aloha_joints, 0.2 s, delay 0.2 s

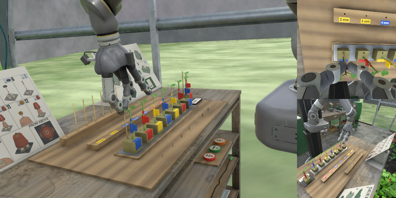R joints -62 34 -54 108 7 63 60, 545 129 158, 2 -13 -99, 18 -97 14, 0, tips 0 -12 176, 30 106 171, 0 10 178, -30 108 170. Torso joints 813. Camera -17 679 381, 62 -74 -26, -78 -62 -8
[-1.082, 0.587, -0.950, 1.892, 0.120, 1.097, 1.053, 0.00, 0.000, -0.012, 0.176, 0.030, 0.106, 0.171, 0.000, 0.010, 0.178, -0.030, 0.108, 0.170, 0.813]

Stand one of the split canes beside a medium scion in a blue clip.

[-1.081, 0.590, -0.950, 1.893, 0.124, 1.096, 1.059, 0.00, 0.000, -0.009, 0.175, 0.030, 0.106, 0.171, 0.000, 0.005, 0.176, -0.030, 0.112, 0.167, 0.813]
